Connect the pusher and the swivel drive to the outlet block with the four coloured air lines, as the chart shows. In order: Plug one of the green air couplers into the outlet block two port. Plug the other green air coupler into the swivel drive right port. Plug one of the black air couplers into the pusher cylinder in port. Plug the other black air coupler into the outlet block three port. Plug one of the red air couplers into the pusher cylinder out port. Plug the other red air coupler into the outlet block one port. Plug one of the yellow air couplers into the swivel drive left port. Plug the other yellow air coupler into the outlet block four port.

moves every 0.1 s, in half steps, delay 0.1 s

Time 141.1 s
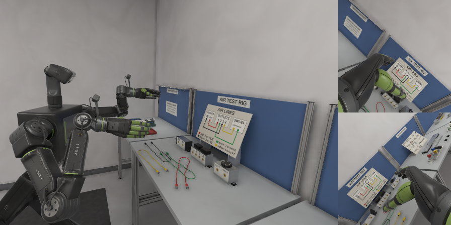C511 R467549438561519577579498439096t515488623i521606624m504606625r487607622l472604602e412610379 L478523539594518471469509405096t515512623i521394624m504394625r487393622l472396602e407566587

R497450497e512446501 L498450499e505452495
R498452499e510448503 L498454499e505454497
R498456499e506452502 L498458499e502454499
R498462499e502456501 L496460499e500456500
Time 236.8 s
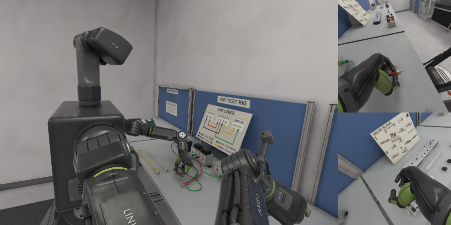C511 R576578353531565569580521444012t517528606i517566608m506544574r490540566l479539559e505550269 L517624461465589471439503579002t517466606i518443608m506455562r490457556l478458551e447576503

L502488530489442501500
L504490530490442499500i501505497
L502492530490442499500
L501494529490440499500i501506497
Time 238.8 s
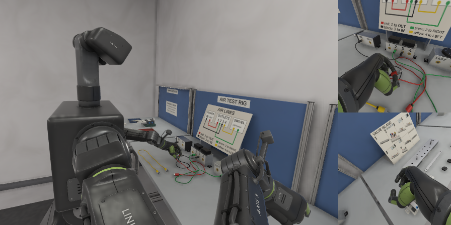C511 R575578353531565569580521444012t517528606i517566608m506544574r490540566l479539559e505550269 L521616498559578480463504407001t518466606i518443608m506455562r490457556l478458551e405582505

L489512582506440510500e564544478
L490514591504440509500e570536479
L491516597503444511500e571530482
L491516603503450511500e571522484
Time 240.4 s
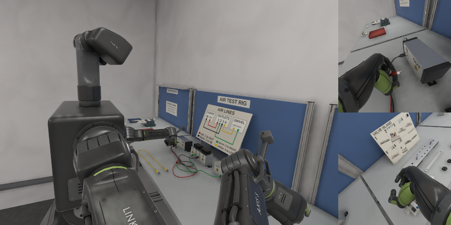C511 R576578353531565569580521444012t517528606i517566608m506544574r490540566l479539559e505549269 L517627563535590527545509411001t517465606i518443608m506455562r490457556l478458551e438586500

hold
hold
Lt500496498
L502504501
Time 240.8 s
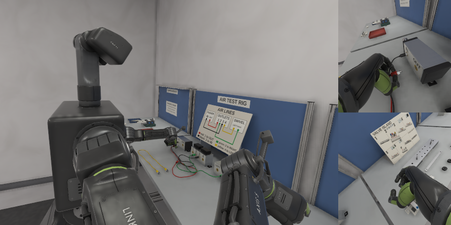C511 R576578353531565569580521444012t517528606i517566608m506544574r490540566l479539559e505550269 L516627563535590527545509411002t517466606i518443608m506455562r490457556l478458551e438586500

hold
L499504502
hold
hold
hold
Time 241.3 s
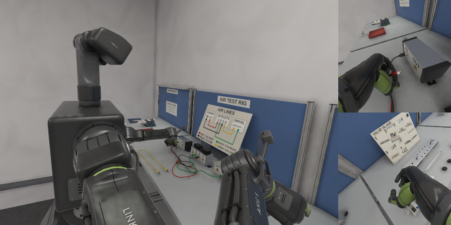C511 R576578353531565569580521444012t517528606i517566608m506544574r490540566l479539559e505550269 L517627563535590527545509411002t517466606i518443608m506455562r490457556l478458551e438586500

L503502505498498501500
L511502507497498505500
L521502508495496511500
L528502512494494515500
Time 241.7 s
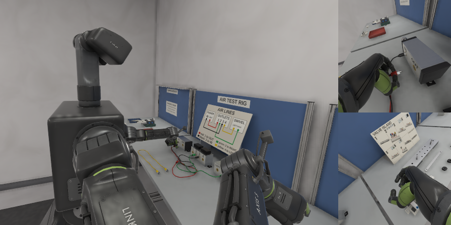C511 R575578353531565569580521444012t517528606i517566608m506544574r490540566l479539559e505550269 L518627564532591526546509412002t517466606i518443608m506455562r490457556l478458551e441586499

L532500513494494513500i501506496
L529500514495496509500
L523502514t500494498i501507496
L517502513t500496499i501506497
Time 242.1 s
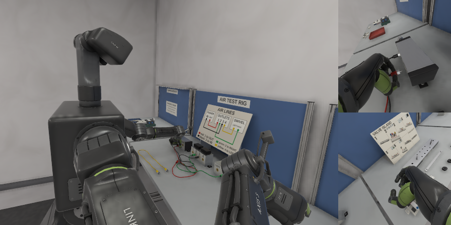C511 R576578353531565569580521444012t517528606i517566608m506544574r490540566l479539559e505550269 L524627566523594523549509413002t517466606i518443608m506455562r490457556l478458551e456580496

L514502510
L513502507
L507502506
Lt501495498
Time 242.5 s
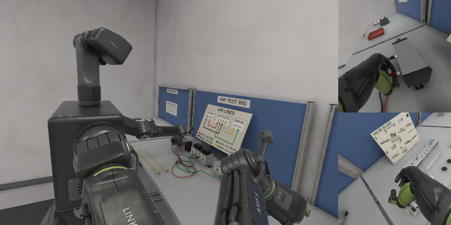C511 R575578353531565569580521444012t517528606i517566608m506544574r490540566l479539559e505549269 L527627567523594523549509413002t516466606i518443608m506455562r490457556l478458551e462576494

Lt501494497i501507496
Lt502493497i502508495
L505504503500500500500t502490496i502510494m500500501
L507502504t502485492i503515490l500500501
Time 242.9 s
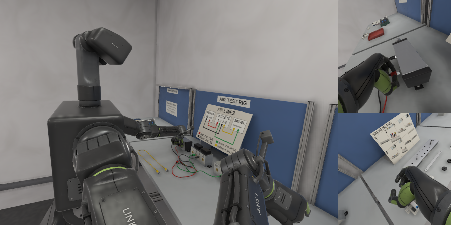C511 R575578353531565569580521444012t517528606i517566608m506544574r490540566l479539559e505550269 L527627567523594523549510413002t516466606i519443608m506455562r490457556l478458551e463575494

L509500505t503482490i504518488
L509500505
Lt504482490l501500500
Li504518488
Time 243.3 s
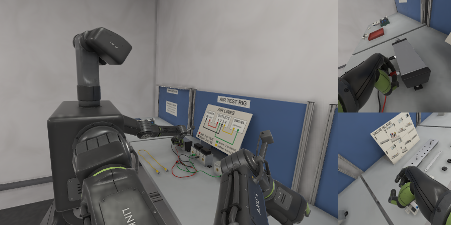C511 R575578353531565569580521444012t517528606i517566608m506544574r490540566l479539559e505550269 L527627567523594524549510413001t516465606i519444608m506455563r490457556l478458551e464574493

hold
L509502505
hold
hold
L510502503
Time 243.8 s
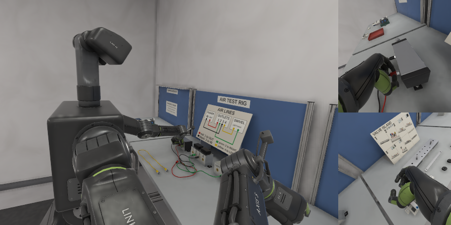C511 R575578353531565569580521444012t517528606i517566608m506544574r490540566l479539559e505550269 L527627567523594524549510413001t516465606i519444608m506455563r490457556l478458551e465574493

L514502504
L519502505
L526502505501502498500
L528500505
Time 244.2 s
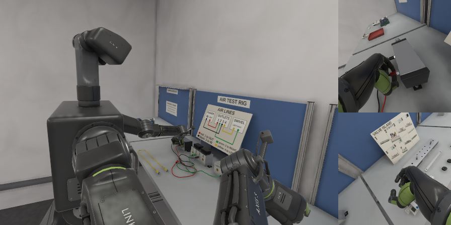C511 R575578353531565569580521444012t517528606i517566608m506544574r490540566l479539559e505550269 L528627567523595524549510414000t515465605i519443608m506455563r490457556l478458551e467572492

L530500506
L525500507501502498500
L524496504
L522500502
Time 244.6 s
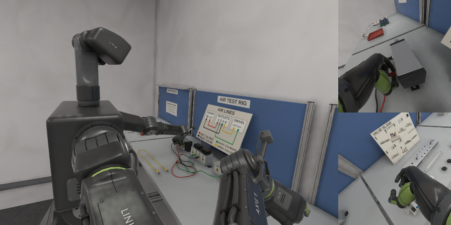C511 R575578353531565570580521444012t517528606i517566608m506544574r490540566l479539559e505550269 L529627568523594524549510414000t515464605i518443608m506455563r490457556l478458551e473567489

L522504502
Le536472472
L520502503e544462468
L516506508e501506496
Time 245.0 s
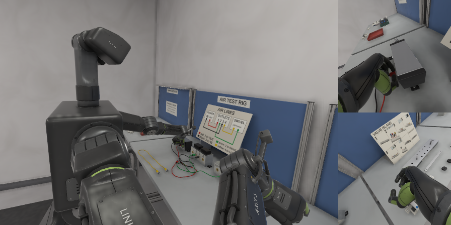C511 R575578353531565570580521444012t517528606i517566608m506544574r490540566l479539559e505550269 L530627568523594524549510414000t515464605i518443608m506455563r490457556l478458551e474566488

L508504508e456550526
L502504507498502499500
L500504506
hold
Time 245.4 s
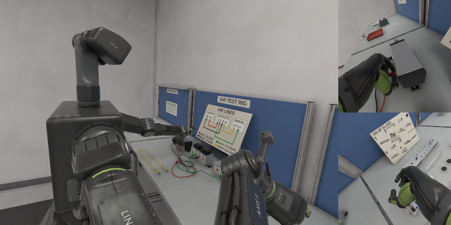C511 R575578352531565569580521444012t517528606i517566608m506544574r490540566l479539559e505550269 L529627568524594524549510413000t515464605i519443608m506455563r490457556l478458551e469571491

hold
L505504505500500500500
hold
hold
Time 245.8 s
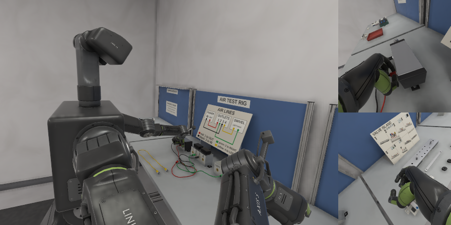C511 R576578352531565569580521444012t517528606i517566608m506544574r490540566l479539559e505550269 L529627568523594524549510413000t516465605i519444608m506455563r490457556l478458551e468571492

L502504507t503486493i503514492
Lt501495498i501505498
Lt500501500i500499500
Lt500504501i500497500
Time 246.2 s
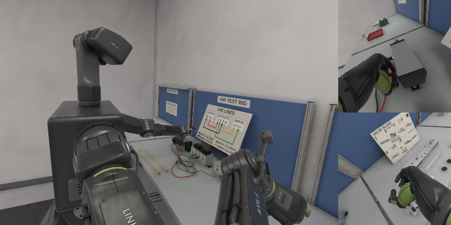C511 R575578352531565569580521444012t517528606i517566608m506544574r490540566l479539559e505550269 L529626568523594524549510413001t515465606i518443608m506455563r490457556l478458551e468572492

Lt500505501i499495499
Lt501508501i499491499m500501505r500502503l501502502
Lt502507501m500500506r500501503l500501503
Lt502502499i500496500m500500506r500502507l501502506
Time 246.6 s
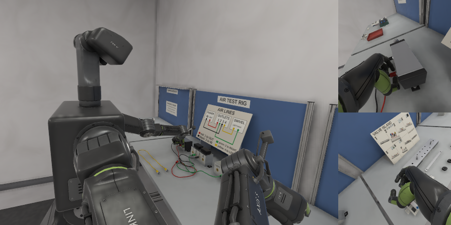C511 R576578353531565569580521444012t517528606i517566608m506544574r490540566l479539559e505550269 L529627568523594524549510413011t516472607i518436607m506456566r490458558l479459552e468571492

L501502502t501499499m500500506r500500504l500501505
L496490499r500500504l500500503
L489476495m500501504r500500502l500500502
L478460490499502498500r500500502
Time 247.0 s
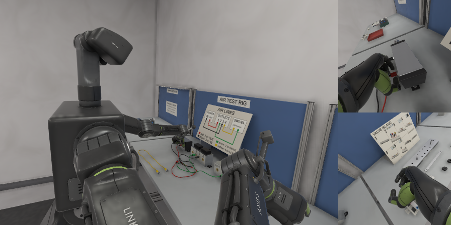C511 R576578353531565569580521444012t517528606i517566608m506544574r490540566l479539559e505549269 L529625567523594524549510413013t517473606i518434607m506456573r490459563l478460557e466573493

L469446484497506495500
L458444479495510488500r500500501l500500501
L447450474493516481500r500501501
L438456469492522477500e381516535
